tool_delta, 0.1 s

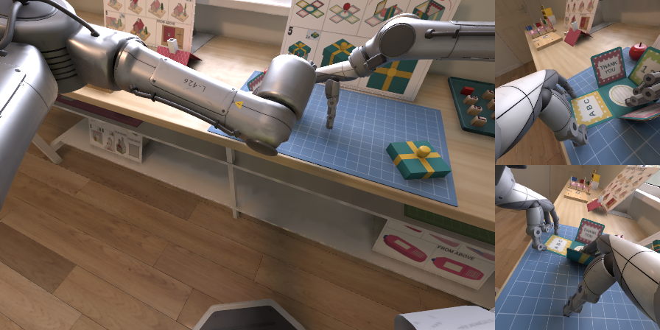R 154 368 467, -22 94 -27, -77 0 63, 104, tips 9 -10 133, 25 111 135, 6 113 135, -11 113 132. L 22 382 440, 21 94 27, 82 -2 -57, 40, tips 13 -12 128, 16 -90 129, 7 -47 79, -11 -43 70. Base. Head -5 51. Camera 396, 0 77 63, 100 0 0

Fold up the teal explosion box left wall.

R499500501t500500501i500501500m500500500r500500500 L499501503500500500485t500491499i501510499m500500497r500500497 B500500500
